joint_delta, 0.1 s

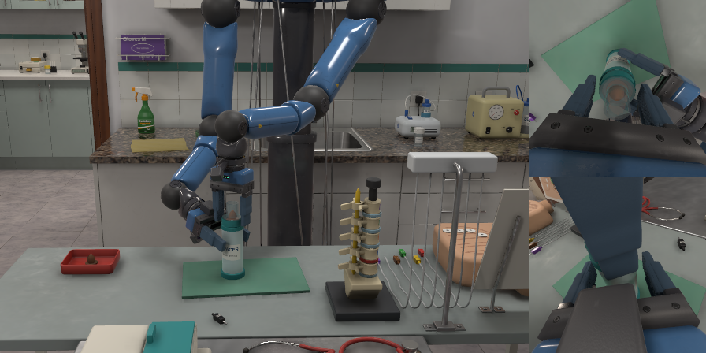R joints 12 4 71 78 -62 -98, 559 -123 102, 58 76 -30, 80 -61 0, 73. L joints -35 42 52 0 -94 -170, 559 -124 159, 0 0 -100, -43 -90 0, 65. Torso joints 831. Base. Camera 1847 41 634, -96 -7 -28, -7 100 1

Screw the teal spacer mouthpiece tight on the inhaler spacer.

R503504494499490496507 L500501500500500497508 B500500500
